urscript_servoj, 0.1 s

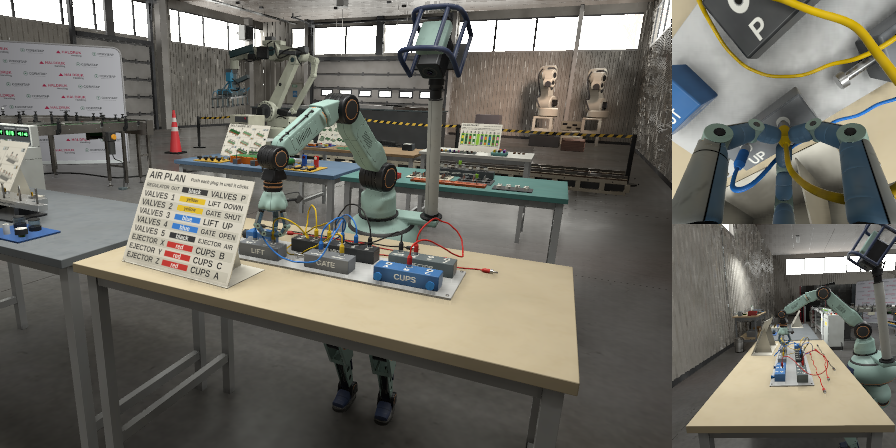R joints 15 30 82 3 59 -38, 527 -148 77, 0 -1 -100, 93 37 0, 10, tips 0 -12 132, 12 7 132, -11 6 133. Torso joints 218. Base. Camera 1787 631 510, -88 -39 -25, -41 91 3
servoj([0.2680, 0.5212, 1.4281, 0.0461, 1.0246, -0.6712])
rq_move(238)
set_thumb([0.000, -0.012, 0.132])
set_index([0.012, 0.007, 0.132])
set_middle([-0.011, 0.006, 0.133])
set_torso([0.218])
set_base([0.000, 0.000, 0.0000])

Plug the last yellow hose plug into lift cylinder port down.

rq_move(255)
set_thumb([0.000, -0.003, 0.126])
set_index([-0.002, -0.001, 0.122])
set_middle([0.004, -0.002, 0.122])
